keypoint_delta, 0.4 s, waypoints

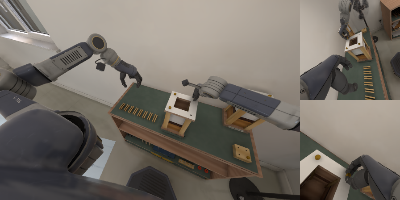R 272 453 402, 1 100 7, 40 -7 91, 6, tips 14 35 124, 23 56 125, 5 58 124, -10 43 56, -22 42 51. L -102 370 422, 0 100 0, -100 0 -7, 50, tips 15 -14 125, 24 -79 126, 6 -79 125, -10 -40 66, -21 -39 59. Base. Camera 753, 0 76 65, 100 0 0

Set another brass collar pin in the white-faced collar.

R501501501497499494501499502t500498500i500502500m500502500r500500500l501500500 L501500501495501500504501501t500500500i500500500m500499500r500500500l500500500 B500500500
